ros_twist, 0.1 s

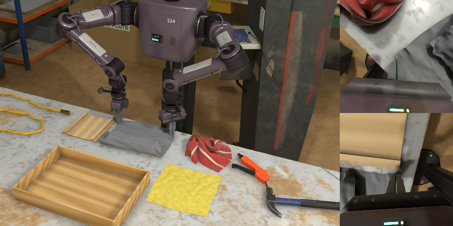R 333 -141 23, 0 0 -100, -98 -20 0, 3. L 327 125 22, 0 1 -100, 73 -68 -1, 2. Base. Camera 1833 669 1114, -80 -29 -53, -37 93 3

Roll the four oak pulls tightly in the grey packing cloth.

right_twist: {linear: {x: 0.058, y: 0.003, z: 0.049}, angular: {x: 0.02, y: 0.01, z: -0.08}}
right_gripper: {position: 0.005}
left_twist: {linear: {x: 0.057, y: 0.000, z: 0.048}, angular: {x: 0.01, y: -0.03, z: 0.35}}
left_gripper: {position: 0.003}
cmd_vel: {linear: {x: 0.000, y: 0.000}, angular: {z: 0.00}}
